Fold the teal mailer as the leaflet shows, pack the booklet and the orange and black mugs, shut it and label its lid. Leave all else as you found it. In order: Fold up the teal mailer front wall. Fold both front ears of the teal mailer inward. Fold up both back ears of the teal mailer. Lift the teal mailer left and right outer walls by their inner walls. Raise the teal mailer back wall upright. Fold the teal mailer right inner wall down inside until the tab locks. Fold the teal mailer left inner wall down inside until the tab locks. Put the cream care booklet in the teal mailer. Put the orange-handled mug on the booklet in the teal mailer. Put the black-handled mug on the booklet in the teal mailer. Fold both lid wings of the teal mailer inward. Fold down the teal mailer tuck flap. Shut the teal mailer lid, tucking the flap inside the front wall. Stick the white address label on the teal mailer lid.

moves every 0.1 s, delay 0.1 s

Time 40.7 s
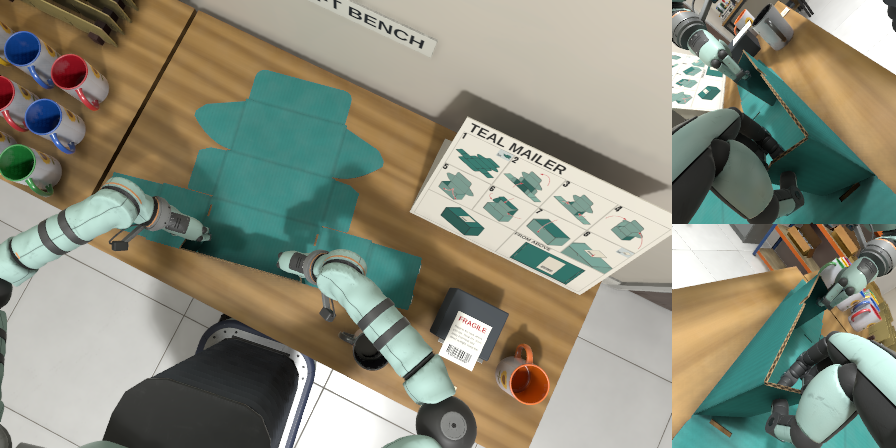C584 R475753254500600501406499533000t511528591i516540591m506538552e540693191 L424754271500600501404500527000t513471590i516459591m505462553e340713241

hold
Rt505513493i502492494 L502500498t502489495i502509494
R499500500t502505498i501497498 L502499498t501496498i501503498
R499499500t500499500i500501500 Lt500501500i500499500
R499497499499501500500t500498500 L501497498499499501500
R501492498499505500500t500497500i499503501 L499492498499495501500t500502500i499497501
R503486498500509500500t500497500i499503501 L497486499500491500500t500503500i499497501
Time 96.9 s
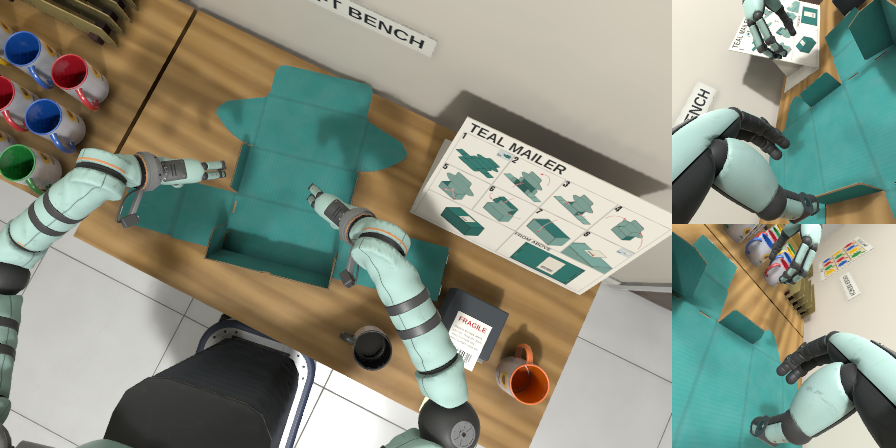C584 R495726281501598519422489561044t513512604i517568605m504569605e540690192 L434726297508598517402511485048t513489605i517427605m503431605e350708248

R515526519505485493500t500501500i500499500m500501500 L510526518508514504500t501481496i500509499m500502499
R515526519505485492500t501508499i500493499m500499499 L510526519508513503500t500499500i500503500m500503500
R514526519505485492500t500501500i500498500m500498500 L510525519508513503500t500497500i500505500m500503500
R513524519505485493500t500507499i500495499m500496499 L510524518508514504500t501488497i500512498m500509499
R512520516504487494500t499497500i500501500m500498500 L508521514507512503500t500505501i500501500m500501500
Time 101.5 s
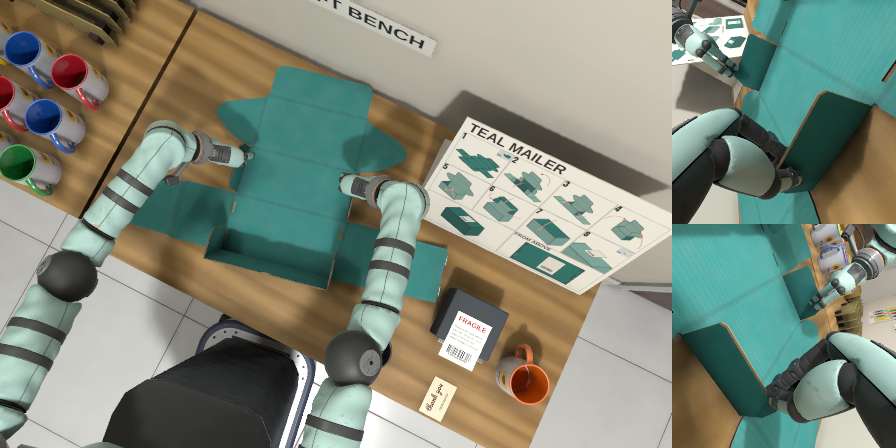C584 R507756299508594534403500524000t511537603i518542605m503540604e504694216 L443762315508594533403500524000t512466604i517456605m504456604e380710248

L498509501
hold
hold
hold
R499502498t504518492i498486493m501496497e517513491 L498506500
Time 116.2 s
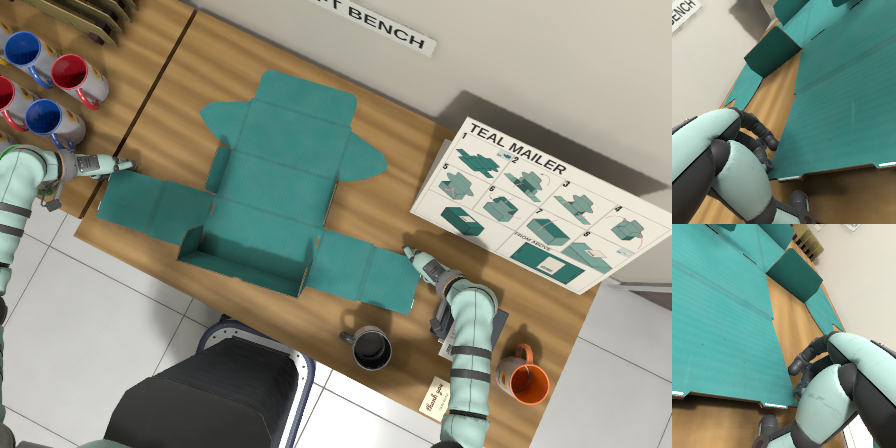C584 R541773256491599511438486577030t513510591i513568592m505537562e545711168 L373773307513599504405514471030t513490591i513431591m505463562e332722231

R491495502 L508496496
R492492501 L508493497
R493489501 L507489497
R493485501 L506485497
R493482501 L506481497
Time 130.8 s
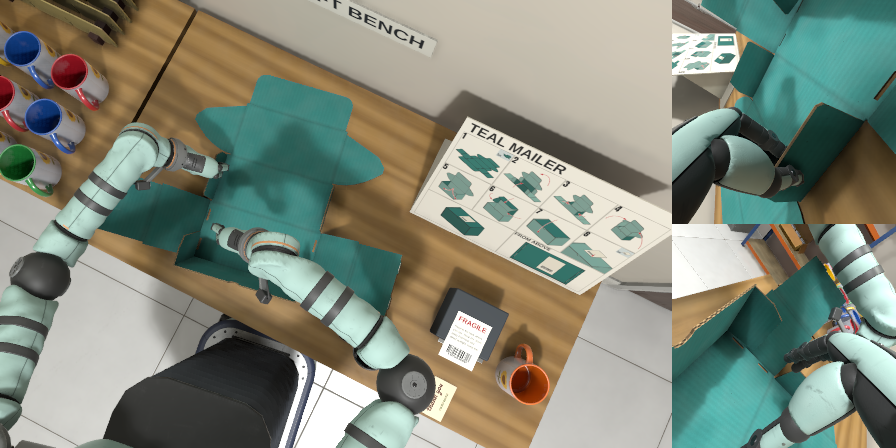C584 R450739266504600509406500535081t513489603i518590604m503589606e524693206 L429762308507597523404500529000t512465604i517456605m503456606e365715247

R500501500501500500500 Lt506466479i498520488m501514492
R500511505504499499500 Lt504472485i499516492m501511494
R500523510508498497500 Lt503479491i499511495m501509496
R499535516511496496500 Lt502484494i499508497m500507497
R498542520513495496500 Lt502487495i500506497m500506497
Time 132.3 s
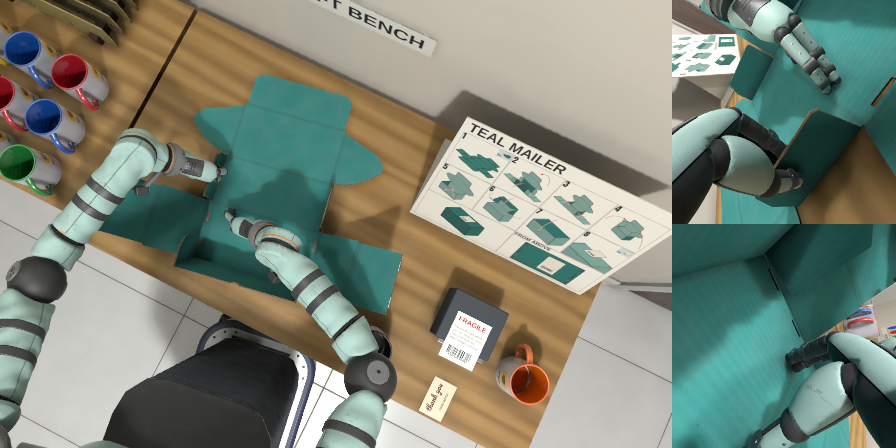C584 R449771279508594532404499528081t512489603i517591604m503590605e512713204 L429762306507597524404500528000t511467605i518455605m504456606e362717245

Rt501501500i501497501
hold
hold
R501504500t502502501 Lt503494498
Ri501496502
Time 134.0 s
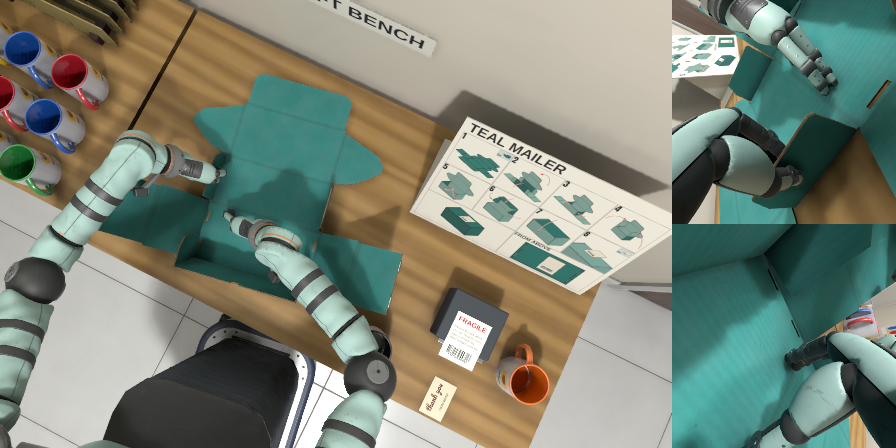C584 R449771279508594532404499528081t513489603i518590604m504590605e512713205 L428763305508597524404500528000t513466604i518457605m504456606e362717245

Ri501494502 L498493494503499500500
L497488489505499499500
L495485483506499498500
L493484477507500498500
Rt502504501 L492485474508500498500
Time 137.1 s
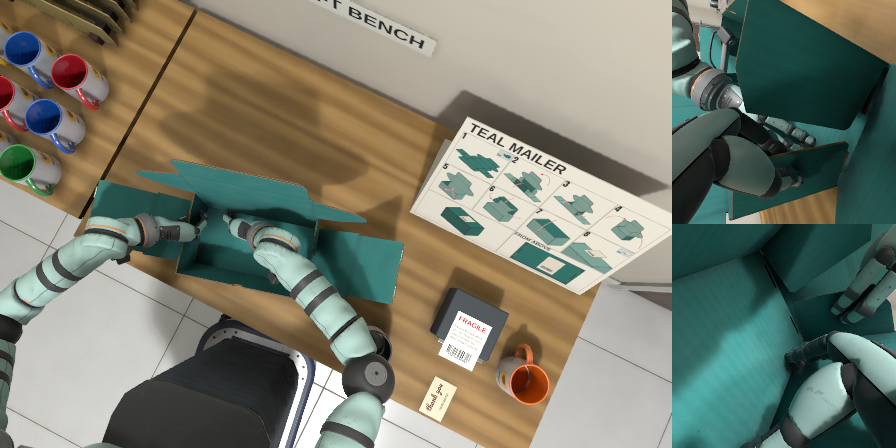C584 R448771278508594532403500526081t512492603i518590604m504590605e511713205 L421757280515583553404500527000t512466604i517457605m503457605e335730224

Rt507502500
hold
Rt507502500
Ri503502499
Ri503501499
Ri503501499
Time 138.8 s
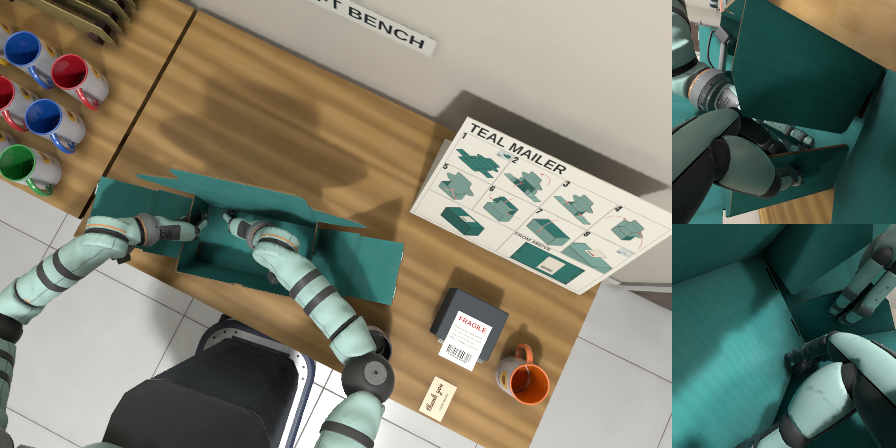C584 R448771278509594532404500526081t515490602i518590604m502588605e511713205 L421757280515583553404500527000t512466604i517457605m503457605e335730224

Rt502503500i503503498
hold
Rt502503501i502503498
Rt501503501i502502498m496495501
Ri502502498
Ri502502498m496496501
Rt500503500i501503498
Ri501503498
Ri501503498m497496501
Ri501502498
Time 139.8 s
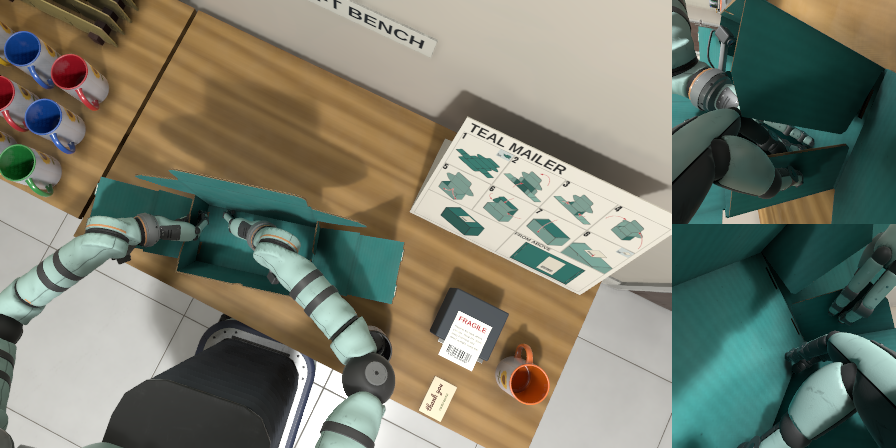C584 R449771278509594532404500527081t514491602i518591603m502589605e511713205 L421758280515583553404500527000t512466604i517457605m503457605e335730224

Rt500503500i501502498
Ri501502498m497496500
Rm497497500
Rt500503501
Rm498497501
Rt499503501i501502499
Rt499504501i501501499
Ri501501499
Ri500501499
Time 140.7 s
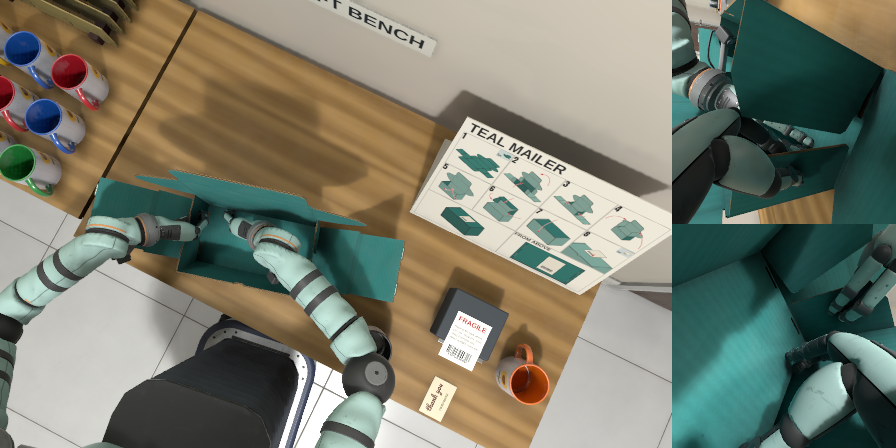C584 R449771278509594532404500527081t513491602i518591603m503589605e511713205 L421758280515583553404500527000t512466604i517457605m503457605e335730224

Rt500503500
hold
Rm499497500
Ri501501499
Ri501501499
Ri501501499
Ri500501499m499498501
Ri500501499
Ri500501499
Ri500501499
Ri500501499
Ri500501499
Rt501502501i500501499
Ri500501499
Rt502502501i500501499
Ri500501499
Rm499499500
Ri500501499
Ri500501499 Lm502513493
Ri500501499
Rt503501500i500501499m499500501
Ri500501499
Ri500501499
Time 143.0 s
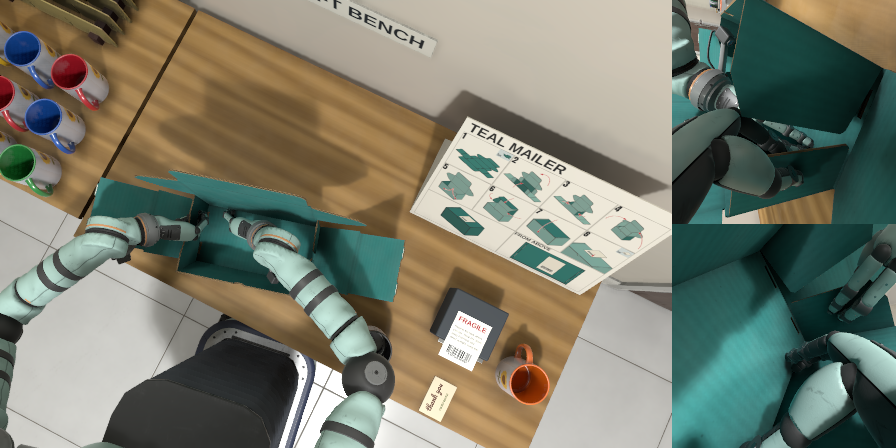C584 R449771279509594532404500528081t513492602i518591603m503589605e511713205 L421758280515583553404500527000t512466604i517456605m503457605e335730224

Rm499500500
Ri500501499
Ri500502498
Ri500502498
Ri500502498
Rt503501500i500501498
hold
Rm499500500
Ri500499500
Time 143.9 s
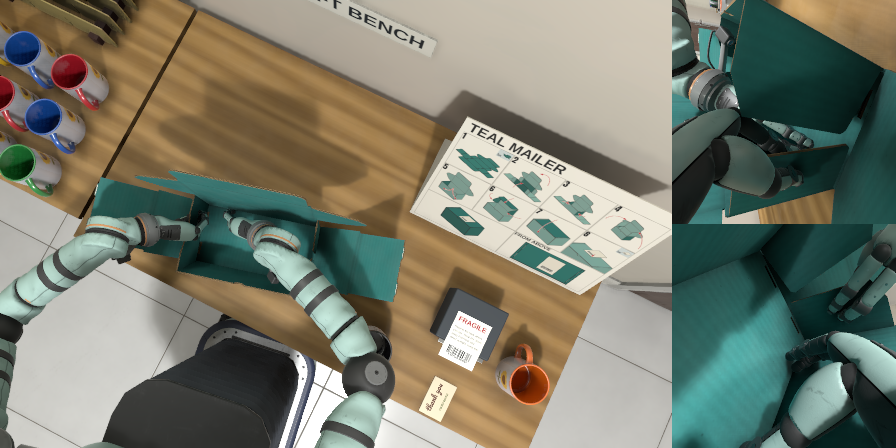C584 R449771279509594532404500527081t513492602i518592602m504589605e511713205 L421758280515583553404500527000t512466604i517456605m503457605e335730224

Ri500497502
Ri500496503
Rt504501501
hold
hold
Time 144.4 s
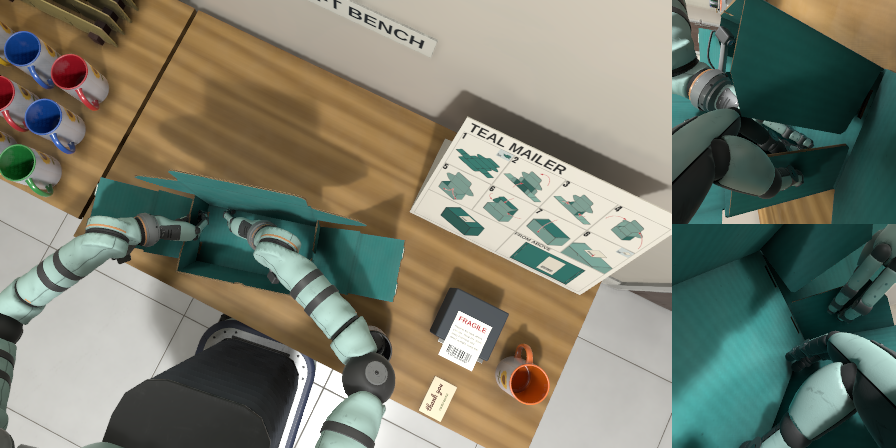C584 R449771279509594532404500528081t513492602i518592603m504590605e511713205 L421758280515583553404500527000t512466604i517456605m503457605e335730224

Rt504501500i500496501
Rm499501500
Ri500496502
Ri500495502
hold
Ri501494502
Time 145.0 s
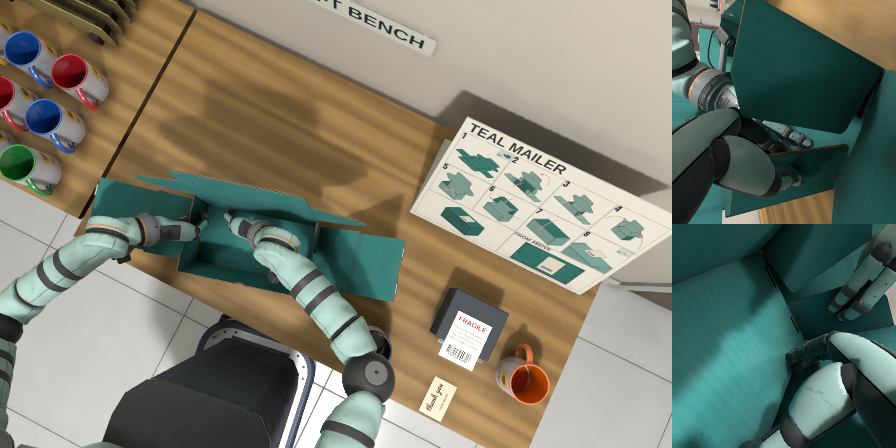C584 R449771279509594532404500527081t513492602i518591603m504589605e511713205 L421758280515583553404500527000t512466604i517456605m503457605e335730224

Rm498501500
Ri501493502
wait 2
Ri501492502
hold
Ri501491502m498502500
hold
Ri501489503
Ri501487504
Ri501485504
Ri500484504m497503500
hold
Ri501484504
Rm497503499
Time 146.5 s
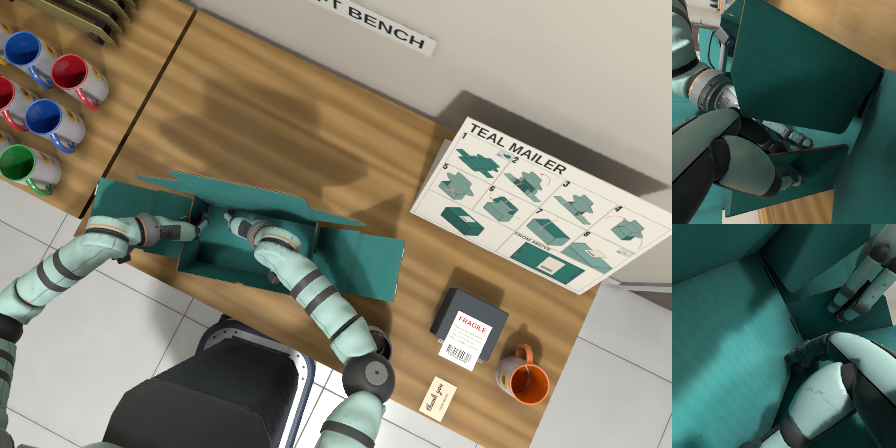C584 R449771279508594532404499527081t513492602i517588604m504589606e511713205 L421758280515583553404500527000t512466604i517456605m503457605e335730224

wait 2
R503499500
R502491499
R502478496497501499500t499499501
R502465492495501501500t497497501i501503499
R502457486491500503500i500512498m501499500
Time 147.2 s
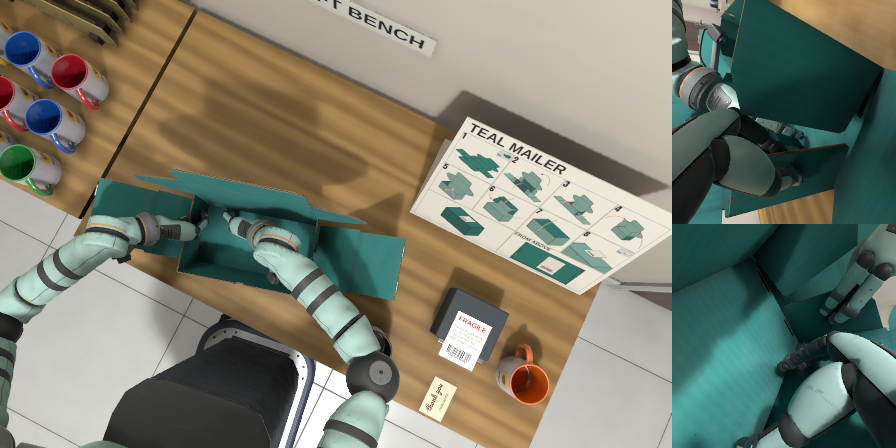C584 R449766278509595530404500528078t516493602i518575607m501592605e514710205 L422758280515583553404500527000t513466604i517456605m503457605e335730224

R502453482488500503500i499514497m502498500
R500454476487501504500t499499500
R498458471486501504500m502499500
R496466464487501504500
R494475457489501503500
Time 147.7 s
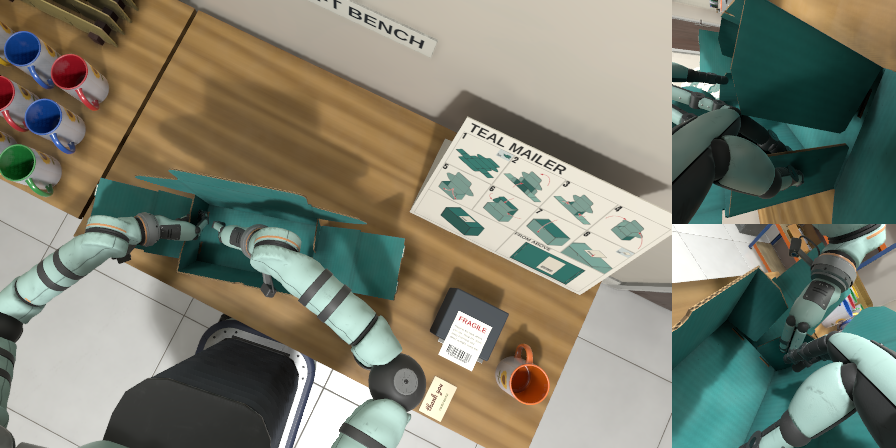C584 R449743267503599511404500529081t513489603i518588604m503590605e522697206 L421758280515583553404500527000t512466604i517456605m503457605e335730224

R492486452493500502500
R491496450
R491507453
R492517461
R496526481
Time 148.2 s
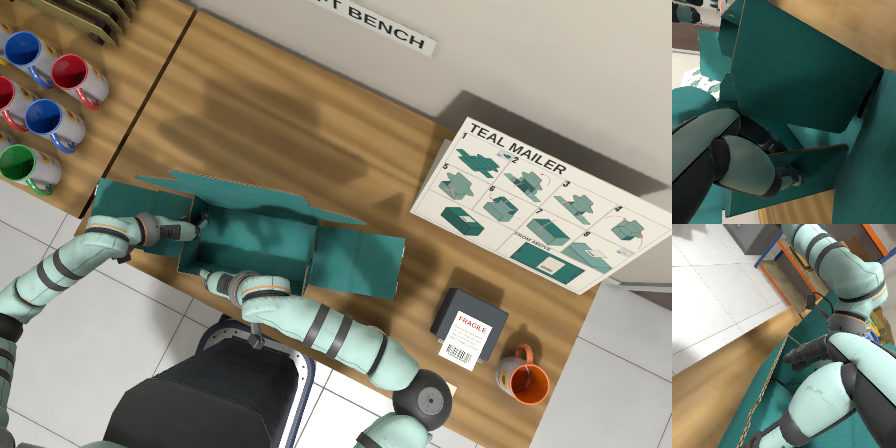C584 R446737244500600501405500530081t513489603i518589604m504590605e531693200 L421758280515583553404500527000t512466604i517456605m503457605e335730224

R500530500
R502520511
R503506515
R503500514
R502499512
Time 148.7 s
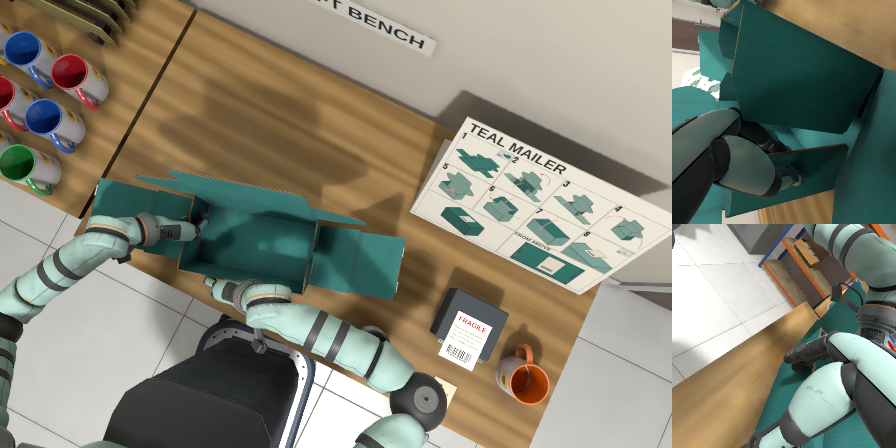C584 R445749241500600500405500530081t513489603i518589604m504590605e530700199 L422758280515583553404500527000t513466604i517456605m503457605e335730224

R502498510
R502498508
Rm499499501
R500499501
hold
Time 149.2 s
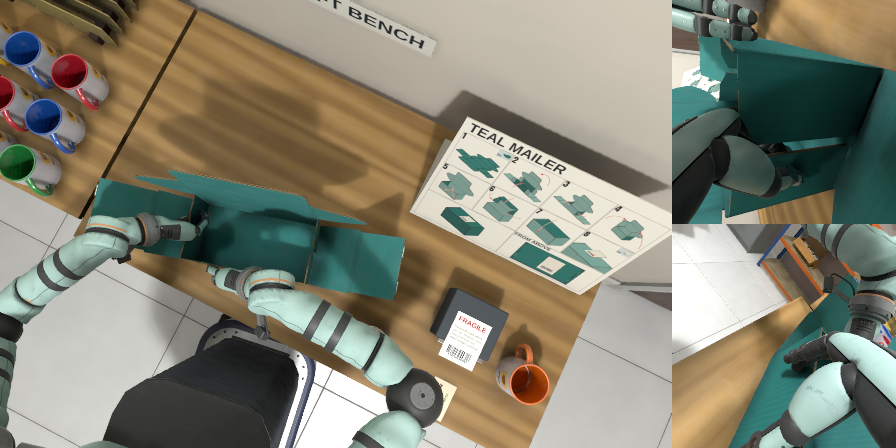C584 R446749246500600500405500530081t513489603i518589604m504590605e529700200 L421758280515583553404500527000t513466604i517456605m503457605e335730224

hold
hold
hold
R500500500m499500499
R500500501
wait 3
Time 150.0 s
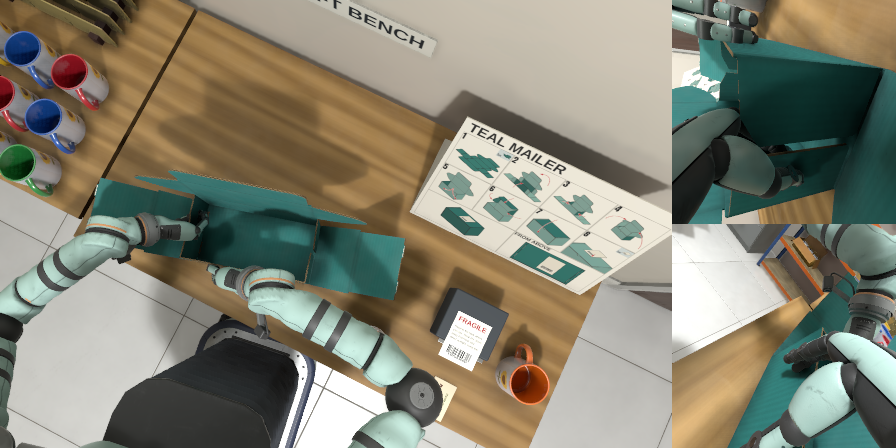C584 R446749246500600500405500530081t513489603i518589604m503590605e528700200 L421758280515583553404500527000t513466604i517456605m503457605e335730224

hold
hold
Rm500501500
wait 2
L499504500501500500500
L499504500503500500500
L499504500503500500500
L499504501503500500500
Rm500500501 L499504501503499500500
L500504500503499500500
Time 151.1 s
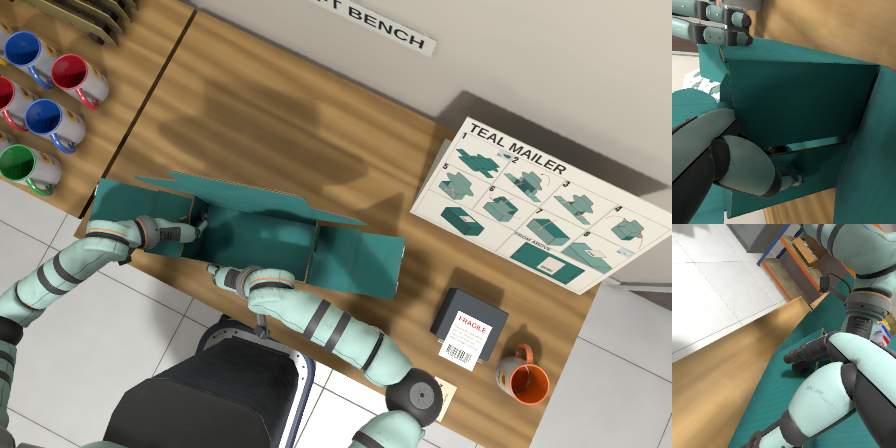C584 R446749246500600500405500530081t513489603i518589604m503590605e528700200 L421758280516580557404500527000t513465604i517456605m503457605e334732222

hold
hold
R500499496
R499496493m500500499
R499483490
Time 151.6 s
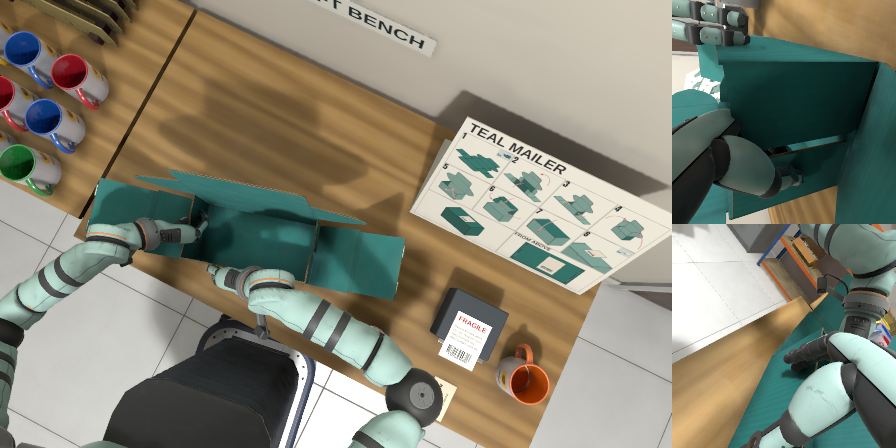C584 R446749246500600500405500530081t513489603i518589604m503590606e529700200 L421758280516579560404499527000t513465604i517456605m503457605e334732221

R502469488500501500500
R512461491500504501500
R524459496500507501500
R537465500500511502500
R547474502501514503500
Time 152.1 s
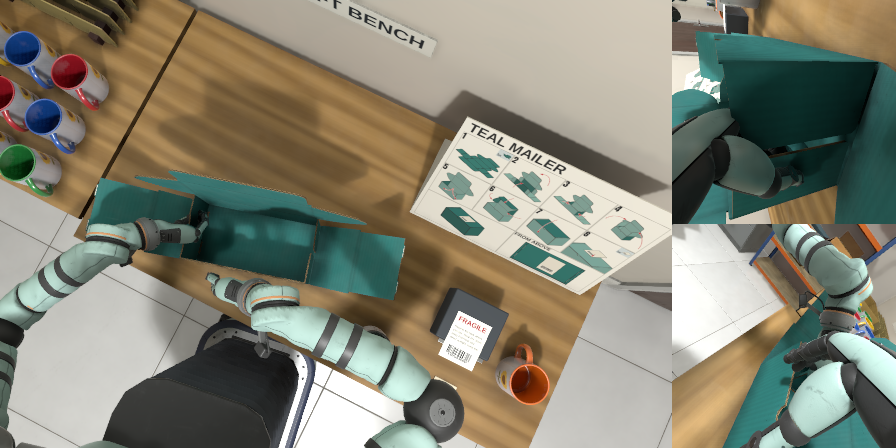C584 R451733241499600501407499535081t513489603i518589604m503590605e536689197 L421758280516579560404499527000t513465604i517456605m503457605e334732221

R551480504501515503500
R551482505501515503500
R552484506502515503500
R552487507503515503500
R552492509504514504500
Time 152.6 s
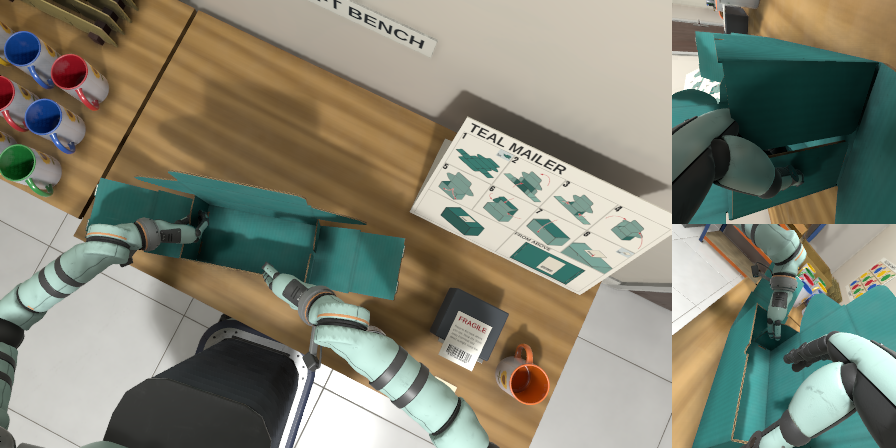C584 R478722244494600505420492560081t513489603i518589604m503590605e551680176 L422758280516579560404499527000t513465604i517456605m503457605e334732221

R553495510505514505500
R553497509506513505500
R553499507506512505500
R554501503507510506500
R554504497509507506500
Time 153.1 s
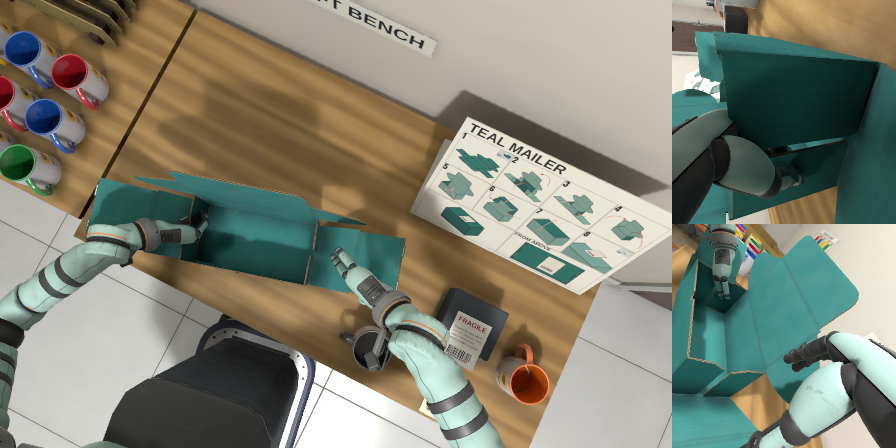C584 R505720248487598516437480575081t513489603i518589604m503590605e556677158 L422758280516579560404499527000t513465604i517456605m503457605e334732221

R553506491511504507500
R550508488511502507500
R543507488510501506500 Lt507464477
R532506489508500505500e496530484
R517503494e496523492
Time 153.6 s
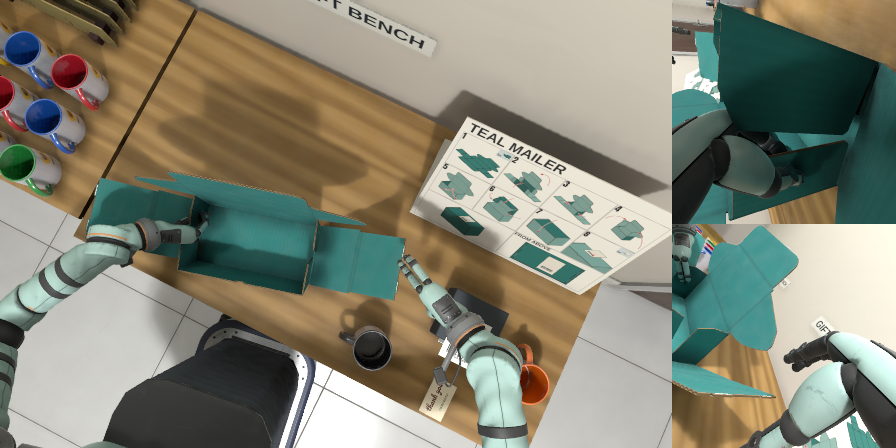C584 R536723245476590536450457575081t513489603i518589604m503590605e556685142 L422758280516578560404499527000t513466604i517456605m503457605e334733220

R504501498501500500500
hold
hold
hold
hold
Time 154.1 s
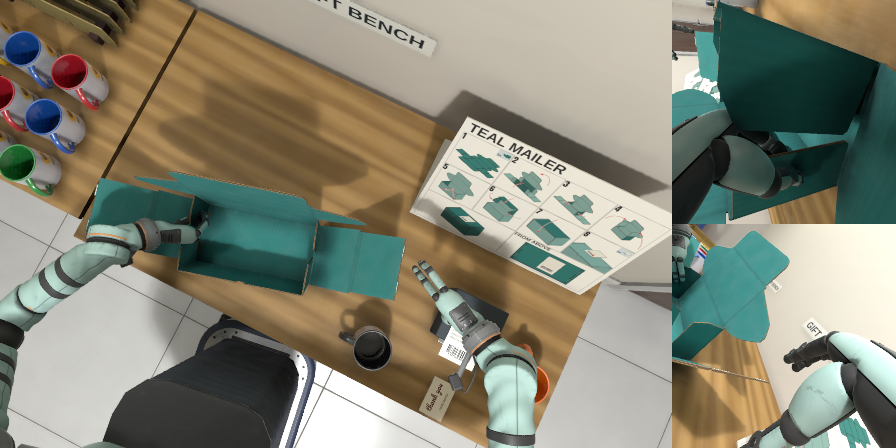C584 R540724243474588539450453573081t513489603i518589604m503590605e555691139 L422758280516578560404499527000t512466604i517456605m503457605e334732220

R498498501
hold
R498499501
hold
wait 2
R499511499e497515500
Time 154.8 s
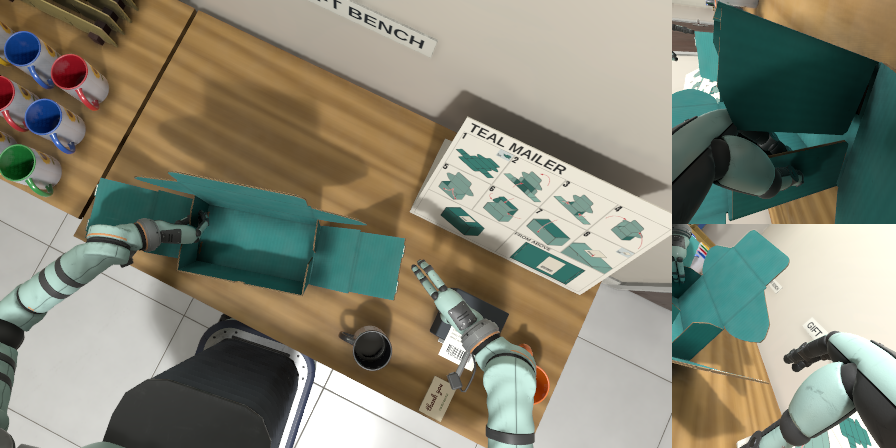C584 R540724244474588539450453573081t513489603i518589604m503590605e555691140 L422758280516578560404499526000t512466604i517456605m503457605e334732220

R499525499e494526500
R499534499e493527501
R497537500e493525502
R492531503e494520504
R485519506500500500500
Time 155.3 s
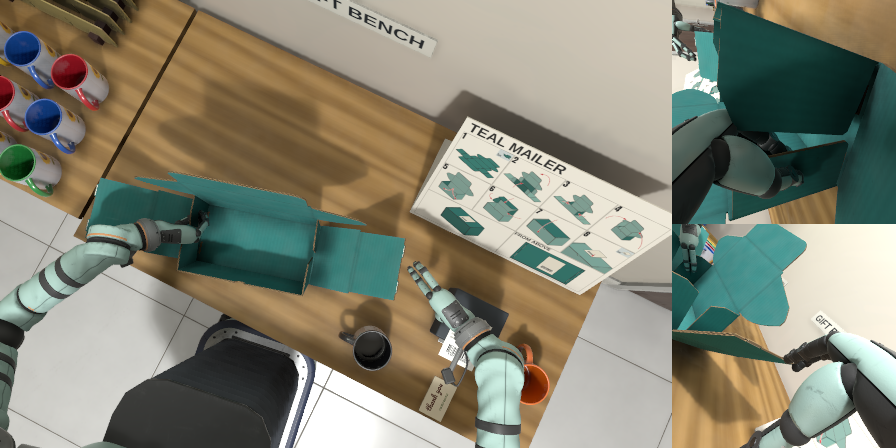C584 R539738243474588539450453573081t513489603i518589604m503590605e552702140 L422758280516578560404499527000t512466604i517456605m503457605e334733220

R474503510502498502500
R463489513505495504500
R456482513507494504500
R453481512507495504500
R452484511506496505500e497505512
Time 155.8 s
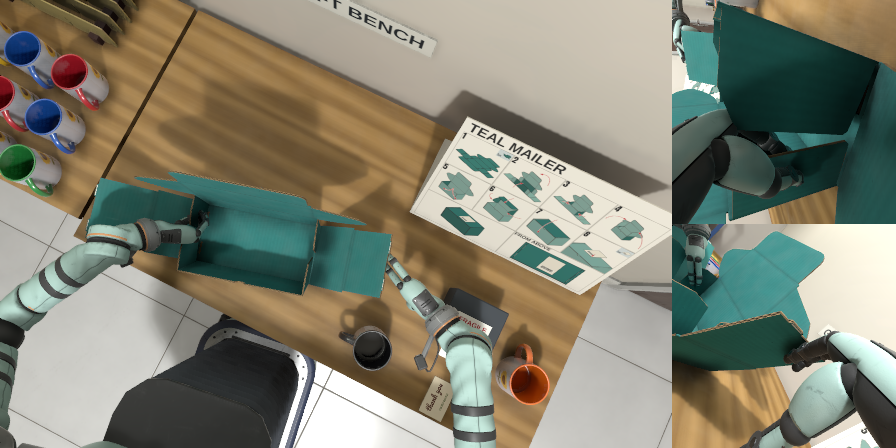C584 R526740248468585542449447568081t513489603i518589604m503590605e550709144 L422758280516578560404499526000t512466604i517456605m503457605e334733221

R451487510504497504500e498502514
R452490510503497502500e498501518
R453493509502496502500
R455496508501495501500
R458499508501493499500
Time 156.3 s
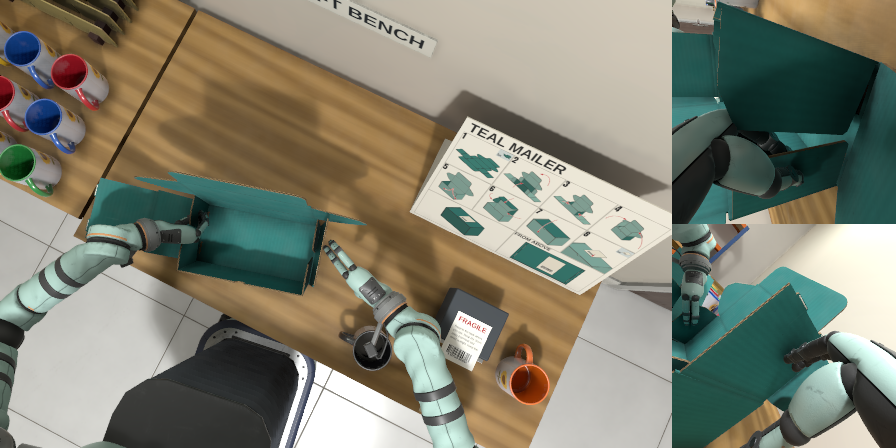C584 R497733255459579546448438559081t513489603i517589604m503590605e549710153 L422758280516578560404499526000t512466604i517456605m503457605e334733220

R462506509502490498500
R468514509503487496500
R476519508504485494500
R482522507504484493500i501501499
R487522505503484492500i502501500
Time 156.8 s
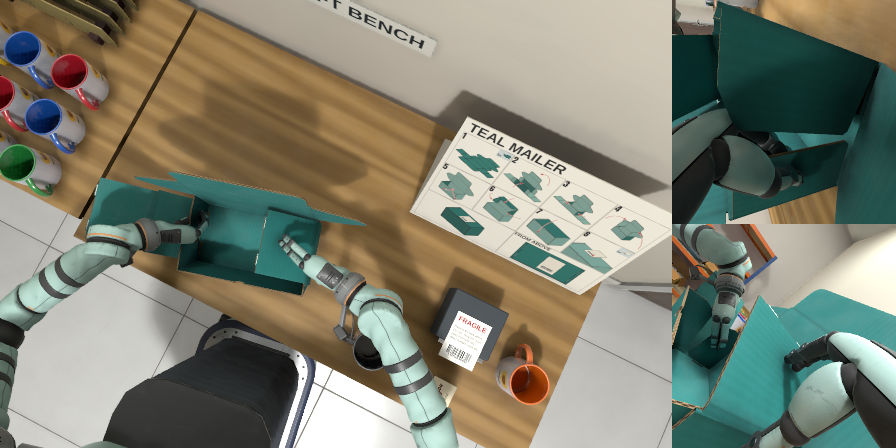C584 R479739259455579541434439544081t513489603i517589604m503590605e542717166 L422758280516578560404499527000t512466604i517456605m503457605e334733220

R492521504502486489500
R496518504501488487500
R498515503501490486500t500504502
R499511502501493487500
R501507502501495489500t500504501
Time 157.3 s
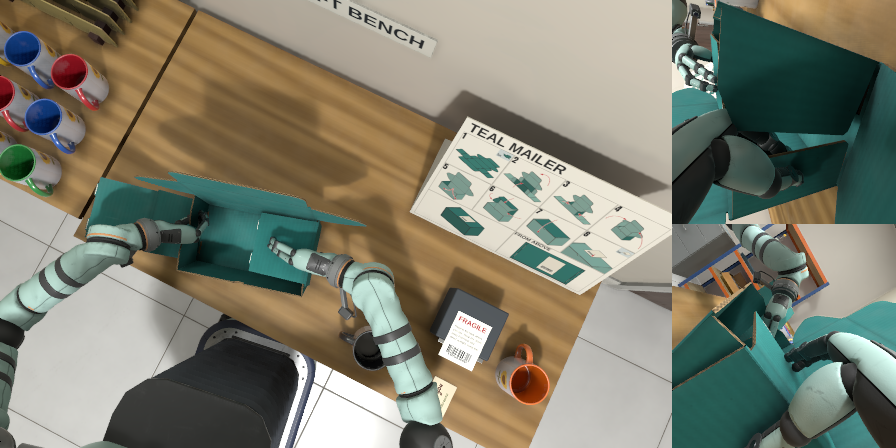C584 R475750262462586534414454522081t513487602i518590604m503590605e536719176 L422758280516578560404499527000t512466604i517456605m503457605e334733220

R501504501500497494500t500504501 L499503501
hold
Rt501500500i500499500
hold
Rt500504501m500497500
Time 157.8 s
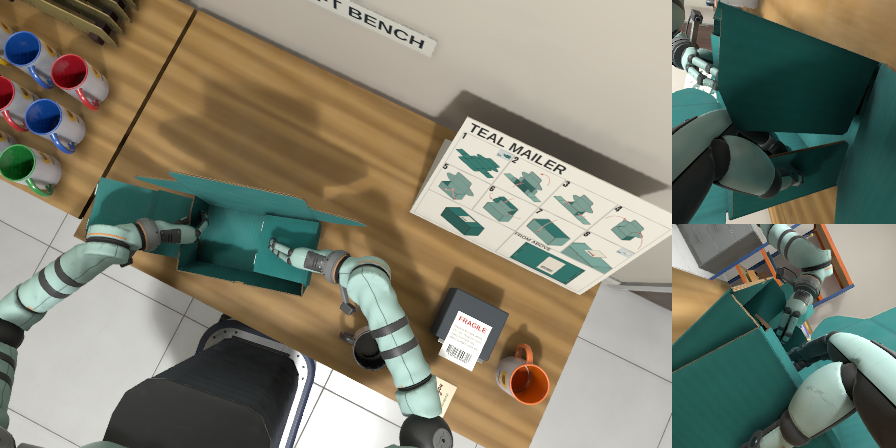C584 R475752262469589532409462518081t513491603i518590604m503590605e536717179 L422758280516578560404499527000t512466604i517456605m503457605e334732220

R499500499501500502500m500494500
R499501499501501505500
R500502499m500494500
R501501499m500494500
R501501499t501511502i499495501m500497500
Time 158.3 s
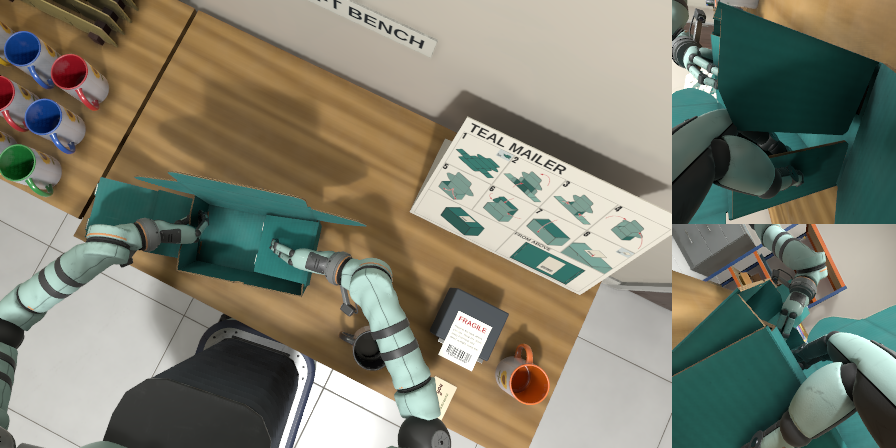C584 R475753262466588533411458518081t512491603i518588605m503585605e535719177 L422758280516578560404499527000t512466604i517456605m503457605e334732220

R501501499
R501501500t501511502i500496501
R501501500m500499501
hold
hold
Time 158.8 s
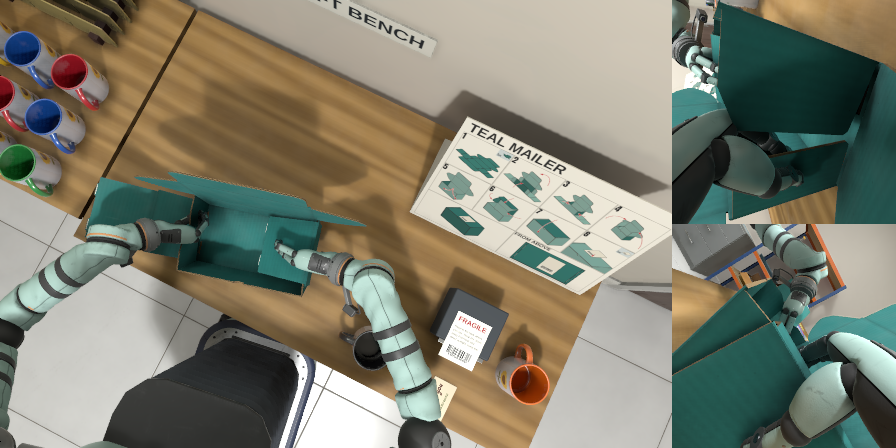C584 R477754261466588533411458518073t511496604i518582606m503582605e535719177 L422758280516578560404499527000t512466604i517456605m503457605e334732220

hold
R499500500500500499500
R500500500
R500501500500499499500e502496502
R500501500500499498500m500499500e502496502
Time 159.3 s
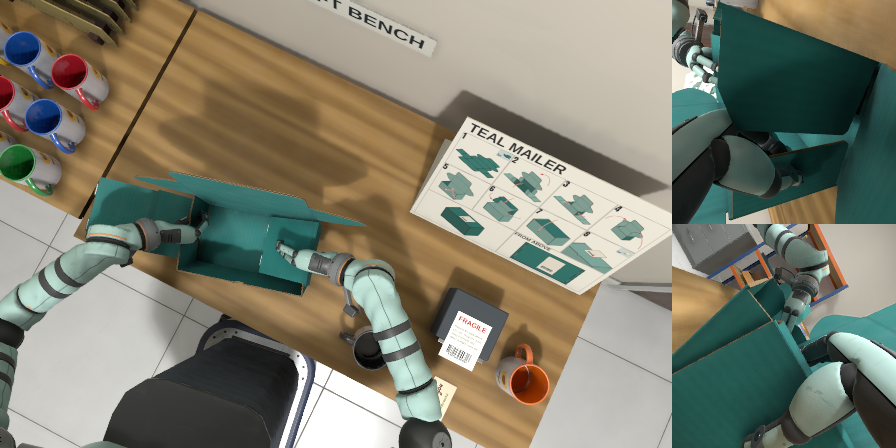C584 R477754261467588533410459518071t511498605i518582606m503581606e536719177 L422758280516578560404499527000t512465604i517456605m503457605e334732220

R501501500499500498500
R501501499499500498500i500499500
R501501499500500497500
R500500500500500497500
R500500500
